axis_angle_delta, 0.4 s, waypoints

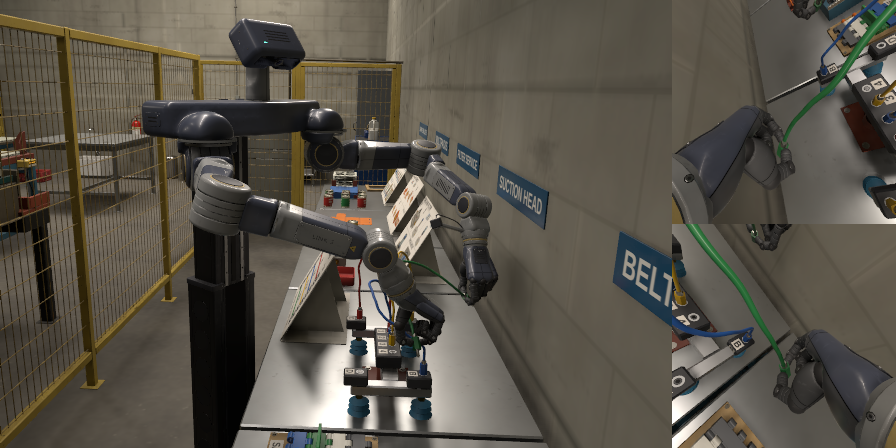R 569 -104 1061, -3 -8 -100, 57 81 -9, 3, tips 18 34 106, 18 59 108, 7 45 62, -10 43 55, -22 42 51. L 542 202 1063, -20 10 -97, -70 68 21, 4, tips 18 -33 107, 18 -58 108, 7 -45 62, -10 -44 56, -22 -42 50. Base. Camera 1056 -1054 1569, -57 78 -23, 80 59 2

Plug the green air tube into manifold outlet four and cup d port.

right position: 0.0 0.1 0.0; rotation: -0.97 -0.23 0.03 0.1; gripper: 0.0; thumb: 0.1 1.0 -0.6; index: 0.1 -0.8 -0.4; middle: 0.0 0.0 0.0; ring: 0.0 -0.1 0.0; little: 0.1 -0.1 0.1
left position: 0.0 0.1 0.0; rotation: -0.85 -0.46 0.28 0.2; gripper: 0.0; thumb: 0.0 -1.0 -0.6; index: 0.2 1.0 -0.5; middle: 0.0 0.0 0.0; ring: 0.0 0.0 0.0; little: 0.0 -0.1 0.0
base: 0.1 -2.3 -6.0
